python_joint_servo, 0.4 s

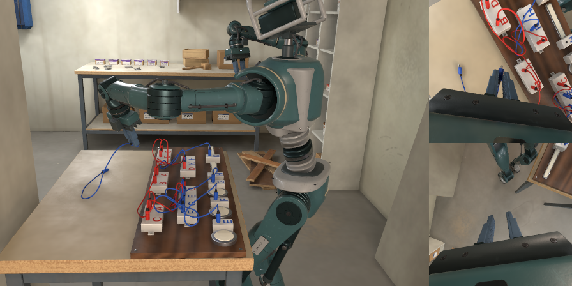R joints 142 68 -122 103 -55 111 63, 343 -347 1158, -25 12 -96, 44 90 0, 26. L joints 101 67 -104 95 -63 81 -78, 448 307 1005, -8 -38 -92, -98 22 -1, 11. Torso joints 415. Base. Camera -364 1332 1432, 42 -85 -31, -89 -45 3
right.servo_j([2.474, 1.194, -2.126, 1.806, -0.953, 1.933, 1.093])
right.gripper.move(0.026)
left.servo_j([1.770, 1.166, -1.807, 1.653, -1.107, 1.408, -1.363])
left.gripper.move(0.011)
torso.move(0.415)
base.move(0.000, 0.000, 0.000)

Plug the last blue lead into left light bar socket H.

right.servo_j([2.473, 1.195, -2.127, 1.806, -0.954, 1.932, 1.093])
left.servo_j([1.929, 1.179, -1.835, 2.145, -1.398, 1.528, -0.725])
left.gripper.move(0.007)
